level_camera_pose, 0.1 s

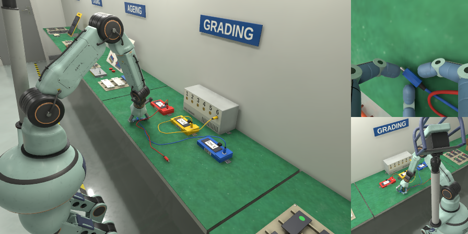R -210 680 1134, -18 87 46, 30 49 -81, 29, tips 0 -23 133, 20 10 132, -20 11 132. Base. Camera 686, 1 50 86, 100 -2 0
R448670534482587546530549419029t500500500i500500500m500500500 B500500500

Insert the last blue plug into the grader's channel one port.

R448670531482587546530549418034i502505502m499504502
